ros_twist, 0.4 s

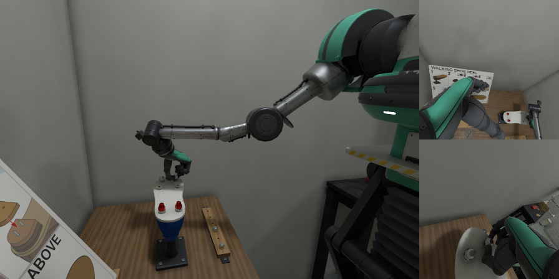R 469 -438 168, 0 -1 -100, -79 -61 0, 4, tips 17 33 106, 18 60 108, 7 44 66, -9 40 59, -21 40 53. L 498 30 646, -4 -73 -68, -93 -23 29, 96, tips 15 12 123, 21 -106 124, 4 -106 125, -13 -107 122, -28 -104 102. Base. Camera 514 262 494, -23 -94 -24, -97 23 2

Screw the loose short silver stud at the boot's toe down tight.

right_twist: {linear: {x: -0.001, y: -0.003, z: 0.001}, angular: {x: 0.01, y: 0.01, z: 0.83}}
right_gripper: {position: 0.009}
right_thumb: {thumb_x: -0.003, thumb_y: -0.018, thumb_z: 0.006}
right_index: {index_x: -0.003, index_y: 0.019, index_z: 0.004}
right_middle: {middle_x: 0.000, middle_y: 0.000, middle_z: 0.006}
right_ring: {ring_x: 0.000, ring_y: 0.000, ring_z: 0.007}
right_little: {little_x: -0.001, little_y: 0.000, little_z: 0.003}
left_twist: {linear: {x: 0.000, y: 0.000, z: 0.000}, angular: {x: 0.00, y: 0.00, z: 0.00}}
left_gripper: {position: 0.096}
left_thumb: {thumb_x: 0.000, thumb_y: 0.000, thumb_z: 0.000}
left_index: {index_x: 0.000, index_y: 0.000, index_z: 0.000}
left_middle: {middle_x: 0.000, middle_y: 0.000, middle_z: 0.000}
left_ring: {ring_x: 0.000, ring_y: 0.000, ring_z: 0.000}
left_little: {little_x: 0.000, little_y: 0.000, little_z: 0.000}
cmd_vel: {linear: {x: 0.000, y: 0.000}, angular: {z: 0.000}}
